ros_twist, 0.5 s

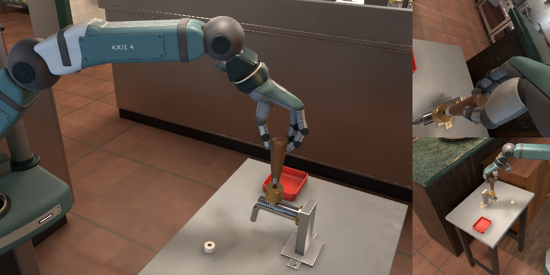R 622 389 1082, 10 -10 -99, 71 71 0, 21, tips 22 27 124, 23 62 125, 6 64 126. Camera 969 -237 1490, -57 66 -49, 76 65 -1

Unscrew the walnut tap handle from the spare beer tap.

twist: {linear: {x: -0.002, y: 0.001, z: -0.001}, angular: {x: -0.24, y: -0.35, z: 0.51}}
gripper: {position: 0.006}
thumb: {thumb_x: -0.008, thumb_y: -0.001, thumb_z: 0.000}
index: {index_x: 0.000, index_y: 0.000, index_z: 0.000}
middle: {middle_x: 0.000, middle_y: -0.002, middle_z: -0.001}
